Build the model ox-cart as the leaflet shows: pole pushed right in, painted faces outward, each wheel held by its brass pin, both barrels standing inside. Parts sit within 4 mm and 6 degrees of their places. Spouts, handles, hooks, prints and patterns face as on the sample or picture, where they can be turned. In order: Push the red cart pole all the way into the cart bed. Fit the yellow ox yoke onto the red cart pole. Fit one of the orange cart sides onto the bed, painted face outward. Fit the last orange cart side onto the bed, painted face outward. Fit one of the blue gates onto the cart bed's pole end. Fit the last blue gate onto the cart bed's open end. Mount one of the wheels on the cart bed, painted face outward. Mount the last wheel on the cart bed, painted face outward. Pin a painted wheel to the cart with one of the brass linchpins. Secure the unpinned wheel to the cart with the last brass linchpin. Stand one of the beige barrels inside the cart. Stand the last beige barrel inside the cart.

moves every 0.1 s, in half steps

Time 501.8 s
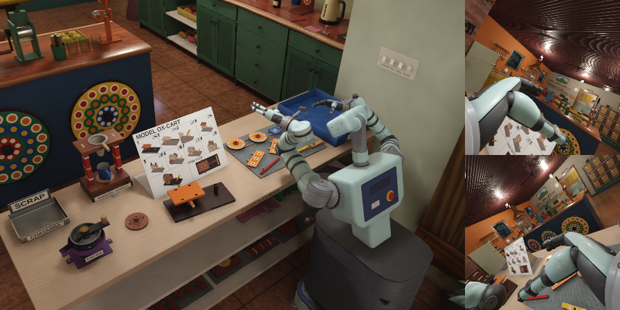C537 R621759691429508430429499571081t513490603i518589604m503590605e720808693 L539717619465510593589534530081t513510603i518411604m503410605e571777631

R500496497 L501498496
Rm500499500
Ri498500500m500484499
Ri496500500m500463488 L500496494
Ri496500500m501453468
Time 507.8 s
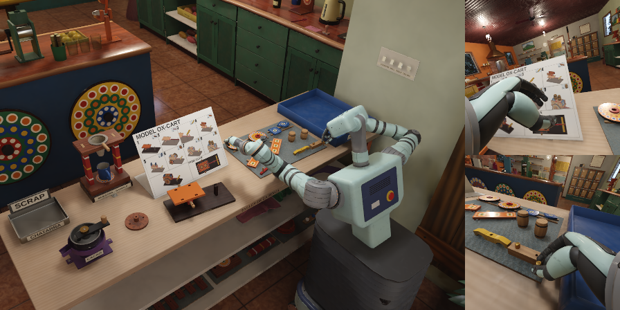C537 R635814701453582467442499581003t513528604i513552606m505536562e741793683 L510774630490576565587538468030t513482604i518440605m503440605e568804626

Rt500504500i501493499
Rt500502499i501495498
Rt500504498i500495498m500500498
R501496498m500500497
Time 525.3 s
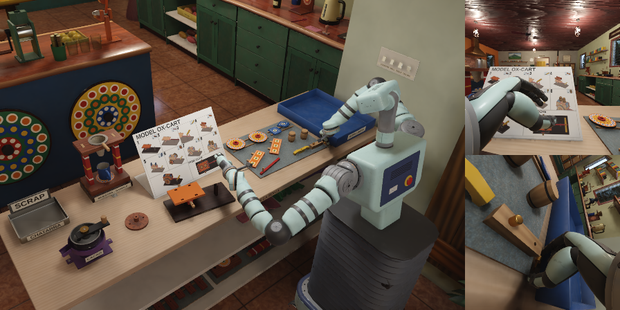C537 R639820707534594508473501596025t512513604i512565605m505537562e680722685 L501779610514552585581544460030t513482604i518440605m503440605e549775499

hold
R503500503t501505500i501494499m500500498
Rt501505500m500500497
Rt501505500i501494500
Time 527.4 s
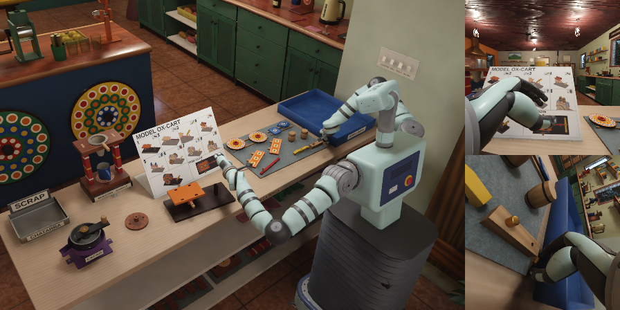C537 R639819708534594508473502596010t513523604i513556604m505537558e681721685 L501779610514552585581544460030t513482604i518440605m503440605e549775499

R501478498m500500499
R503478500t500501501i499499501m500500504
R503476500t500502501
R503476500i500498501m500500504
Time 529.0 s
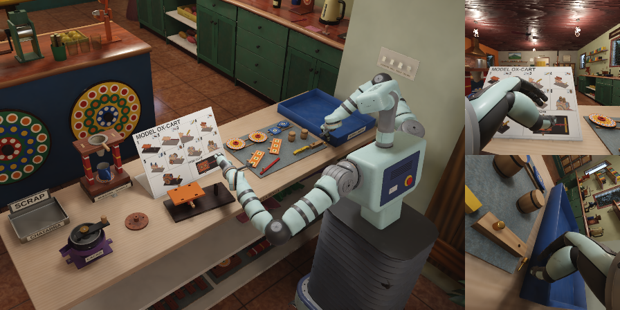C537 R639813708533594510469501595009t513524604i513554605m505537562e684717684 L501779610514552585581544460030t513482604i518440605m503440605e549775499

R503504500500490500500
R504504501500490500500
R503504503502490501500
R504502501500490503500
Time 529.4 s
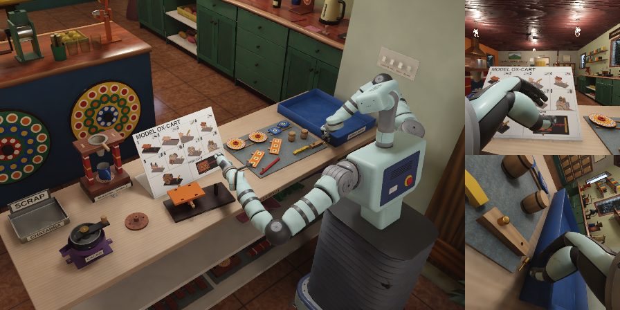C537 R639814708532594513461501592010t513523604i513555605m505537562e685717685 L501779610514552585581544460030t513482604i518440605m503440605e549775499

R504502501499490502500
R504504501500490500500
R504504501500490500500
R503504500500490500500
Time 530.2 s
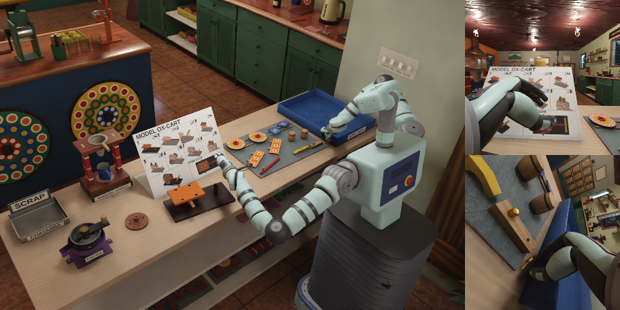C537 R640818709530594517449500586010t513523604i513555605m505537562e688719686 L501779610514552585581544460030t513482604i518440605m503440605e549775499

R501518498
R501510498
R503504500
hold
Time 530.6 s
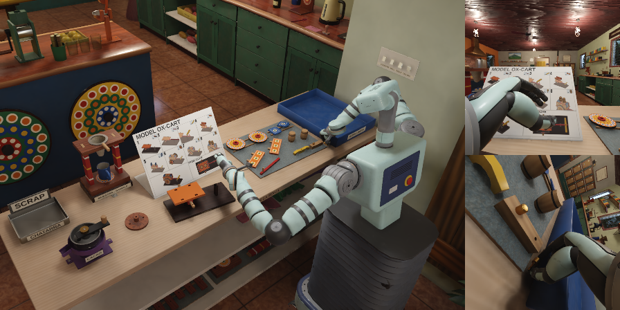C537 R639821709530594517449500586010t513523604i513555605m505537562e687721687 L501779610514551585581544460030t513482604i518440605m503440605e549775499

hold
hold
hold
Rt500503500i500498500
R503498500t500505500i500496500
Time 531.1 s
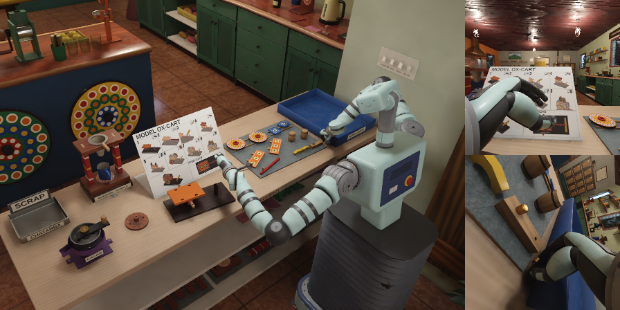C537 R639820709530594517449500586010t512524604i512555605m505537562e687722687 L501779610514551585581544460030t513482604i518440605m503440605e549775500

hold
Rt500505500i500495500
Rt500504500i501494500
Rt500504500i501494500
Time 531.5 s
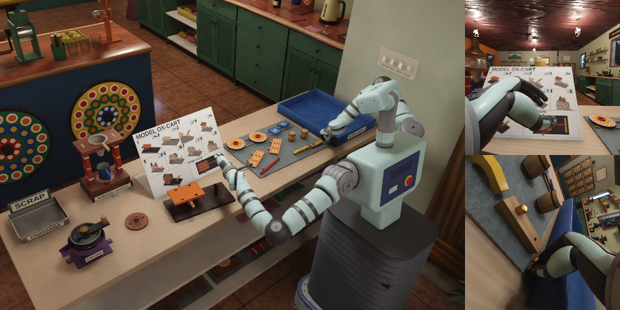C537 R639820709530594518449500586002t513529605i513552606m505537562e687721687 L501779610514551585581544460030t513482604i518440605m503440605e549775499

Rt500504500i501493500
Rt500502499i501495498
Rt501505498i502492497m500500498
Rt501507498i502491497m500500497
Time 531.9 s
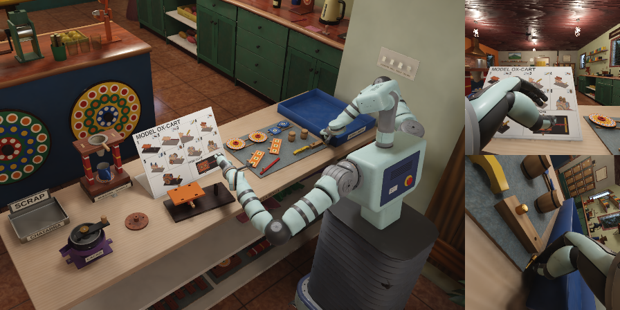C537 R639820709530594518449500586000t513532604i514547605m505537562e687721687 L501779610514552585581544460030t513482604i518440605m503440605e549775499

Ri501494499
Rm500500497
Rm500500497
hold
Rm500500498
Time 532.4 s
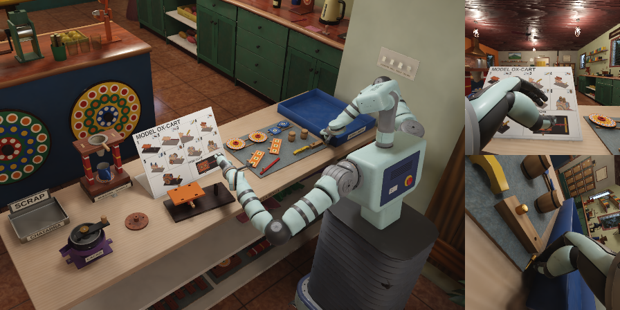C537 R639820709530594517449500586000t513534604i514544605m505537557e687721687 L501779610514552585581544460030t513482604i518440605m503440605e549775499

R503496500
R503492500t500502500i500498499
R503484500
R503480500m500500501
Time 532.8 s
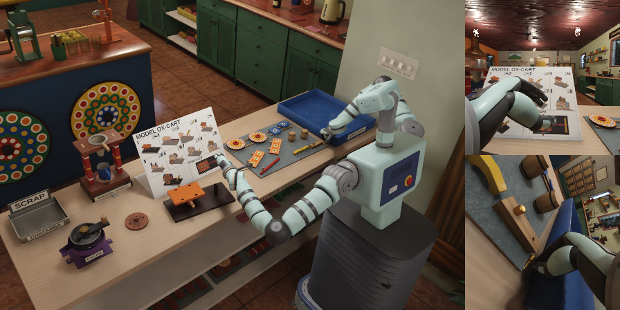C537 R639819709530594517449500586000t513534604i514544605m505537556e687720686 L501779610514552585581544460030t513482604i518440605m503440605e549775499

R503478500
R503476500
R503474500
R503476500
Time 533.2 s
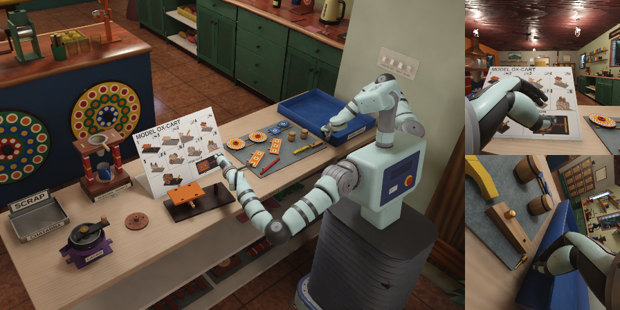C537 R640815709530594517448500586000t513534604i514544605m505537557e689717685 L501779610514552585581544460030t513482604i518440605m503440605e549775499

R503480500
R503488500
R503494500
hold
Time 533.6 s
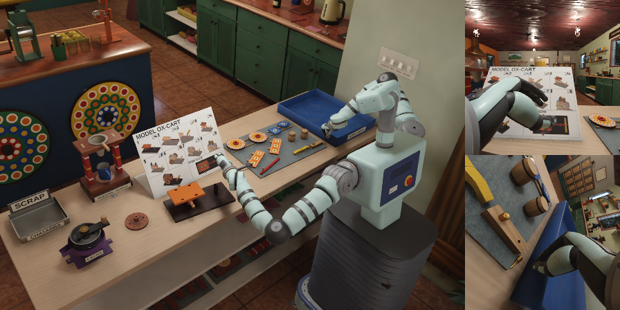C537 R640812709530594517448500586000t513534604i514544605m505537557e690715685 L501779610514552585581544460030t513482604i518440605m503440605e549775499

hold
R501498498500502503500t500502499
R501500496t500495500i500504501m500500501
R501500496499504502500t500483501i499517502m500500502
R501500496499504502500t500476501i499524501
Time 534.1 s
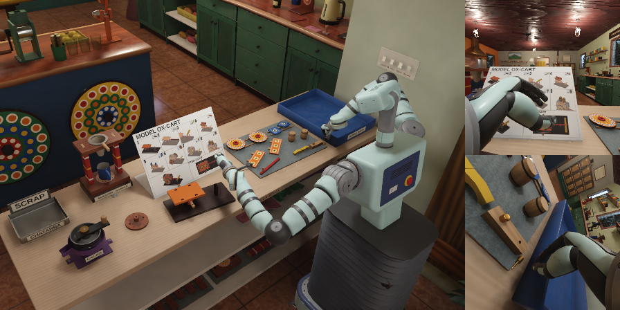C537 R639812709529594516450500587001t513529604i514549606m505537558e690715685 L501779610514552585581544460030t513482604i518440605m503440605e549775499

R500500494499504502500t500479500i499521499m500500502
R501502493499506502500m500500502
R501502496500506503500i500505499m500500503
R501500496500504503500
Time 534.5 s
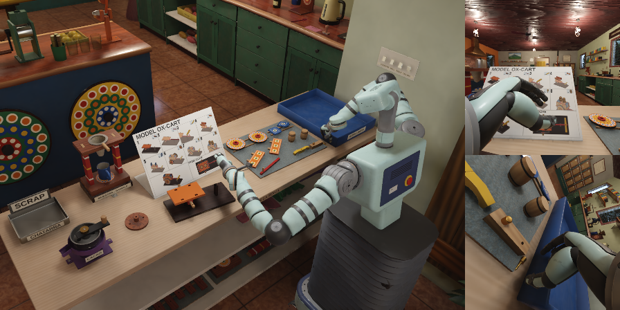C537 R639813708528595515454500589031t513509605i513569605m505537561e689716685 L501779610514552585581544460030t513482604i518440605m503440605e549775499

R501500496499504502500
R502502494499504502500
R501502496500504503500
R501500496500504503500
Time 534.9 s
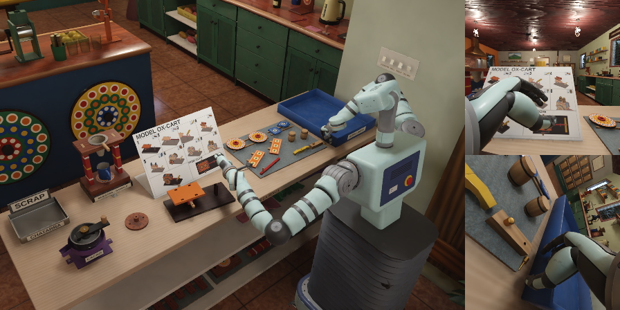C537 R639814706527595514456500590032t513508604i513570605m505537562e688717685 L501779610514552585581544460030t513482604i518440605m503440605e549775499

R501500496499506502500
R500500494499506502500
R500500494499504502500
R501502493499504502500
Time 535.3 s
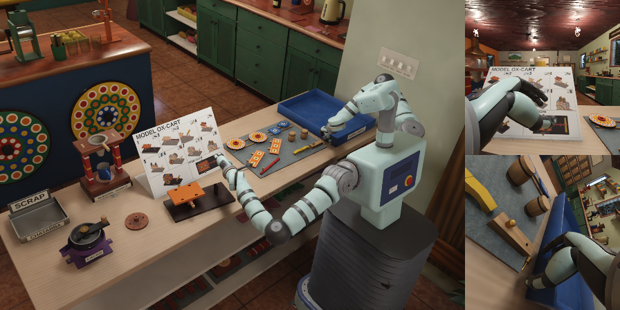C537 R638814705527596512460500592032t513508604i513570605m505537562e687717685 L501779610514552585581544460030t513482604i518440605m503440605e549775499

R502502494500504503500
R501500496500504503500
R501500496499506502500
R501502496499506502500
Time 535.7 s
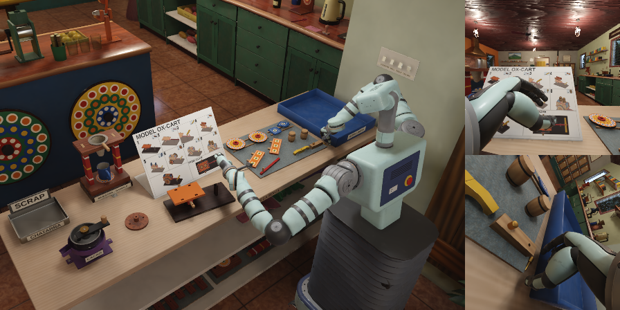C537 R638815704526596510464500593032t513508604i513570605m505537562e686718685 L501779610514552585581544460030t513482604i518440605m503440605e549775499

R501502496500504503500
R502500494500504503500
R502500494499504502500
R501500496499504502500
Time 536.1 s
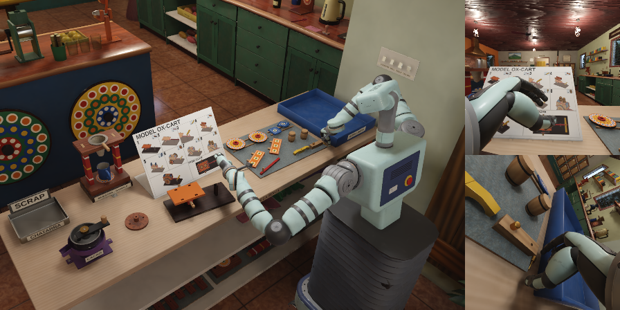C537 R638816703525596509466500594032t513508604i513570605m505537562e686719686 L501779610514552585581544460030t513482604i518440605m503440605e549775499

R501504498
R503510500
R503512500
R501514498
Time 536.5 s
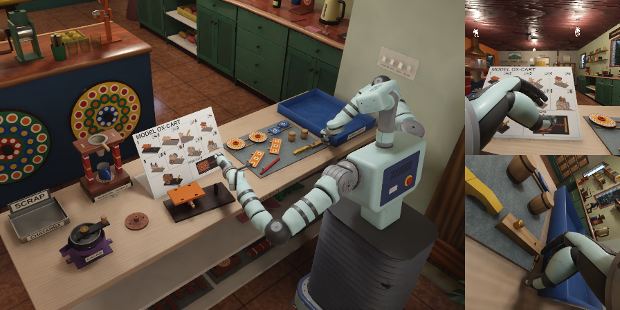C537 R637818703524597508468500595032t513508604i513570605m505537562e685721686 L501779610514552585581544460030t513482604i518440605m503440605e549775499

R501510498
R503504500t500504500i500497500
R504500498500502500500t500509500i500491500
R505500497500506500500t500502500i500498500
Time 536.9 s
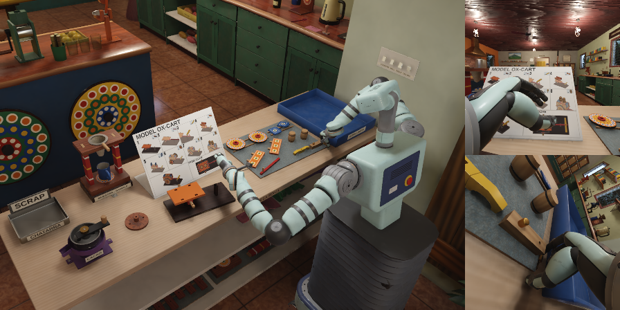C537 R637820703525597508468500595027t513512604i513567605m505537562e684722686 L501779610514552585581544460030t513482604i518440605m503440605e549775499

R507498495500508500500t500506500i500495500m500500499
R507498495500510500500t500503500i500497500m500500501
R505498494500510500500t500504500i500496500
R505496494500510500500t500504500i500495500m500500501
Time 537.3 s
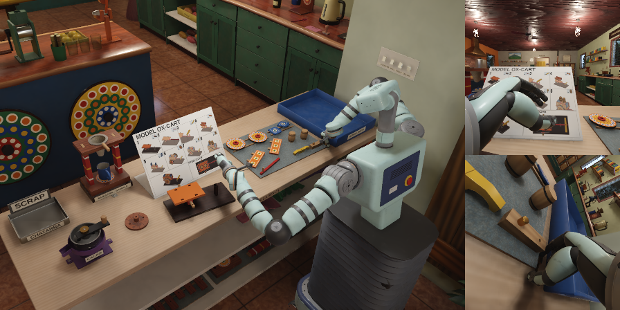C537 R638820702525597507475500597020t513516605i513562605m505537562e683722686 L501779610514552585581544460030t513482604i518440605m503440605e549775499

R505496494499512502500t500501500i500499500
R507498495500514500500t500505499i500495499m500500499
R505498497500512500500t500502500i500498500m499500500
R505498497500510500500t500502500m500500499
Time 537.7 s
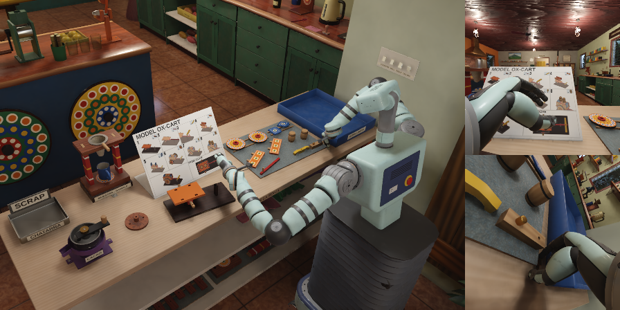C537 R639820701525597504484500599014t513520604i513558605m505536562e681722686 L501779610514552585581544460030t513482604i518440605m503440605e549775499

R505498497500508500500t500505499i500495499m500500499
Rt500501500i500499500m501500500
Rt500499500i500501500m500500501
hold
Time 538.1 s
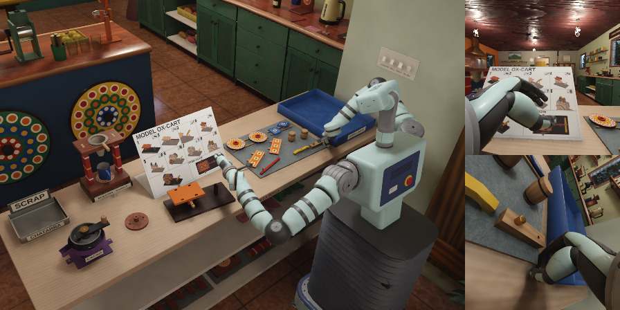C537 R639820700526597503488500599012t513522604i513557605m506536562e681723686 L501779610514552585581544460030t513482604i518440605m503440605e549775499

hold
R505496497500504503500t500502500i500499500
R508496494500508503500t500502500
R506498492499508504500t500506499i500495499m500500498
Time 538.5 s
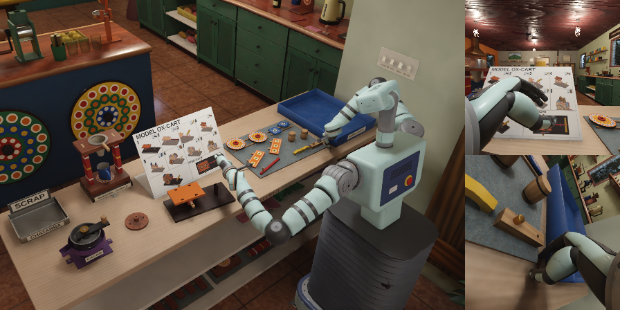C537 R640820700525597502491500600012t513522604i513557605m505536563e681723686 L501779610514552585581544460030t513482604i518440605m503440605e549775499

R506498492500508506500t500502500i500498500m500501500
R508498491502508504500t500502500i500498500m500500499
R508498491499510504500t500499501i500501501m500500501
R508496491499510504500t500501500i500499500
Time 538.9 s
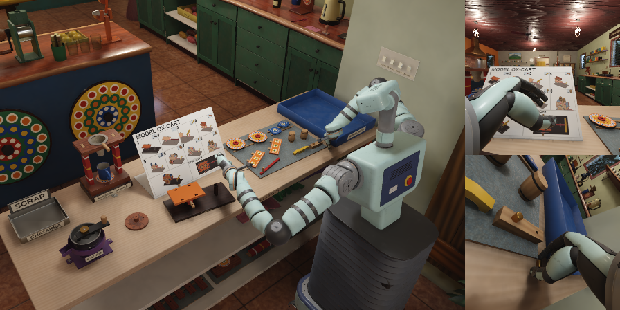C537 R641820698521598501497500600009t513524604i513556605m505537562e682723686 L501779610514552585581544460030t513482604i518440605m503440605e549775499

R509496492500508503500t500505499i500494499m500500499
R508498491500508503500t500499500i500499500m500500501
R508498491499510504500
R508498491499510504500m500500501
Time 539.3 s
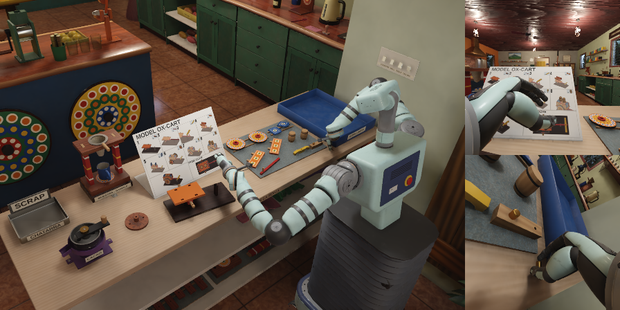C537 R642820696519598499504500600008t513525604i513554605m505536562e683723686 L501779610514552585581544460030t513482604i518440605m503440605e549775499

R508498491502508504500
R508496494502508504500
R508496494499510504500
R508498491499510504500
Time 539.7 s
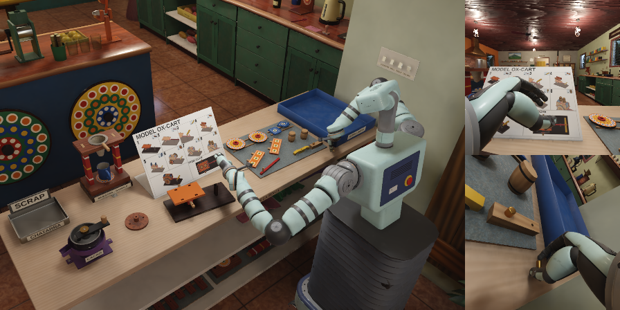C537 R643820694515599498511500599010t513523604i513555605m505537563e684723687 L501779610514552585581544460030t513482604i518440605m503440605e549775499

R508498491502508504500
hold
hold
hold
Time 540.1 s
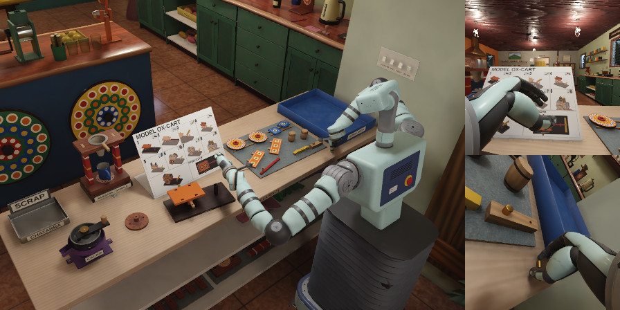C537 R644820693514599498515500599010t513523604i513555605m505537563e684724687 L501779610514552585581544460030t513482604i518440605m503440605e549775499

R502486501
R503472503
R503460503
R502454501
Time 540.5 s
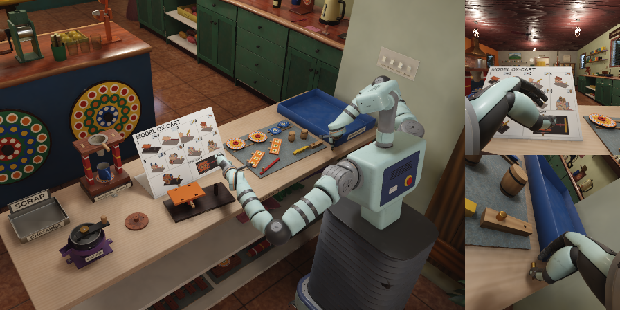C537 R644816694514599498515500599010t513523604i513555605m505537563e686720686 L501779610514552585581544460030t513482604i518440605m503440605e549775499

R502448501
R502444501
R503448500
R504458498
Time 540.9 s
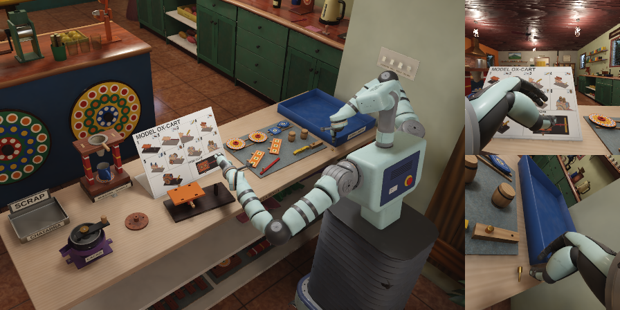C537 R644804694513599498515500599010t513523604i513555605m505537563e690712684 L501779610514551585581544460030t513482604i518440605m503440605e549775499

R503472500
R503486500
hold
R503496500
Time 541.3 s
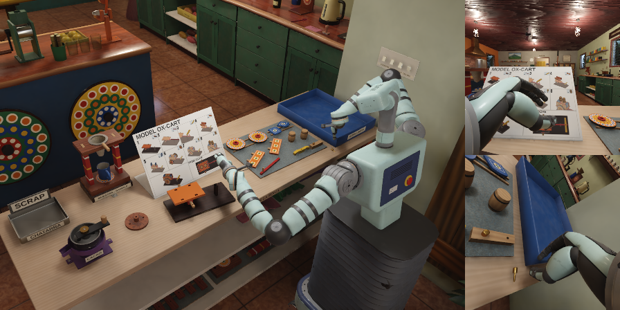C537 R644800694514599498515500599010t513523604i513555605m505537563e691710683 L501779610514552585581544460030t513482604i518440605m503440605e549775500

hold
hold
B500501501
B503506508
B509517522
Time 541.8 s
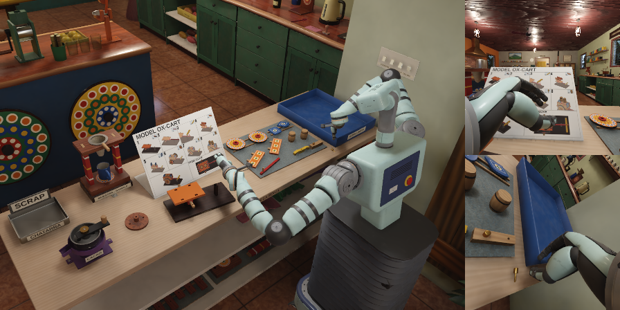C537 R642800694513599498514500599010t513523604i513555605m505537563e689710683 L501778608513552585581544461030t513482604i518440605m503440605e549775498

B515530537
B520540550
B523548560
B525553565
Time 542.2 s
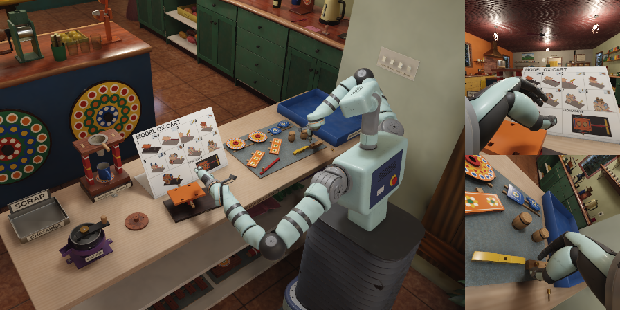C537 R604801686514599500499500600010t513523604i513555605m505537563e653710682 L477779580500552586586544473030t513482604i518440605m503440605e541775479

R504494495 B525554567
B524552565
B522548560
B518540550
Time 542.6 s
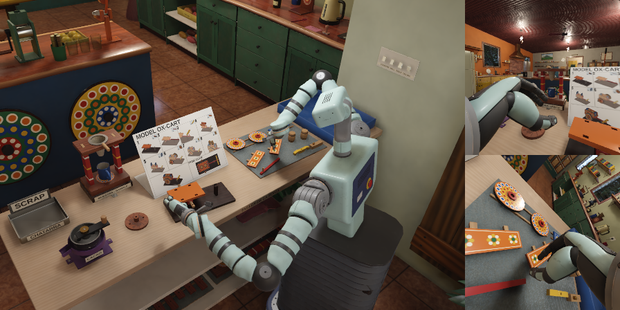C537 R556800665514599503480500598010t513523604i513555605m505537563e605710671 L452779536484551584589544491030t513482604i518440605m503440605e536775450

B514530537
B509518522
hold
hold
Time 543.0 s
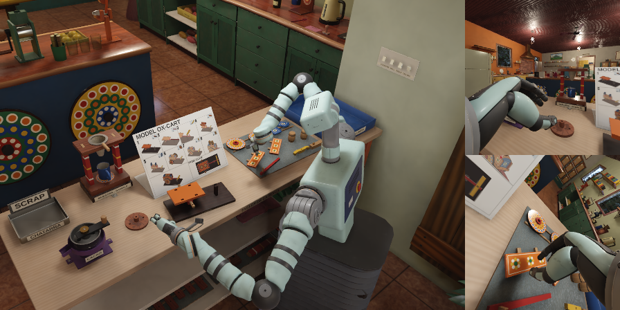C537 R539800654513599504472499596010t513523604i513555605m505537563e588710665 L445779518477551583590544498030t513482604i518440605m503440605e536775438

hold
hold
hold
hold
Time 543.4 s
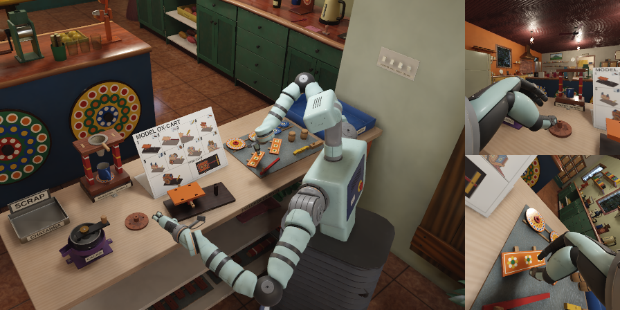C537 R540800655513599504472500596010t513523604i513555605m505537563e588710665 L446779519477552583590544497030t513482604i518440605m503440605e535775439

hold
hold
hold
Rt500498501i499503501m500500501
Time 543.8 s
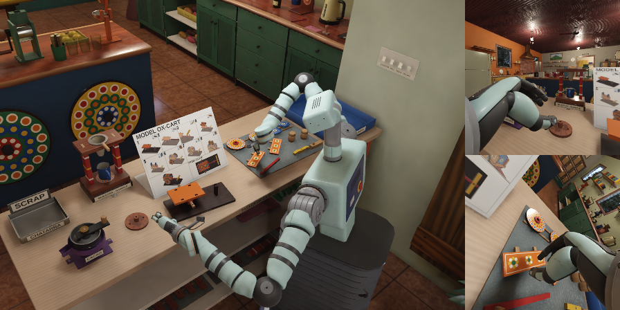C537 R540800655513599504472500596010t513523604i513555605m505537563e588710665 L446779519477552583590544497030t513482604i518440605m503440605e535775439

Rt499490502i500512502m499501512
Rt500478502i501522502m498515532
Rt500473499i502525499m497542539
Rt501479498i503517498m499549529
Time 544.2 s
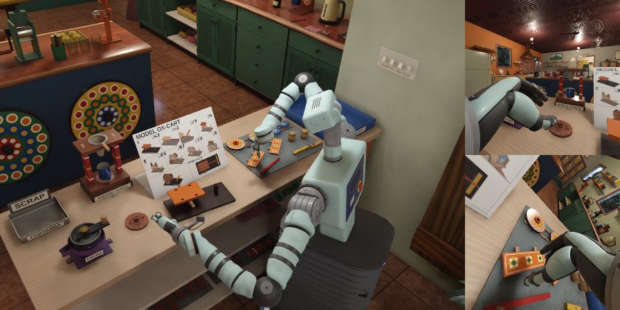C537 R540800655513599504472500596035t512509607i513572608m504542585e588710665 L445779519477551583590544497030t513482604i518440605m503440605e535775439

Rt500485497i504513497m500539512
Rm501518501
Rm500507499
hold
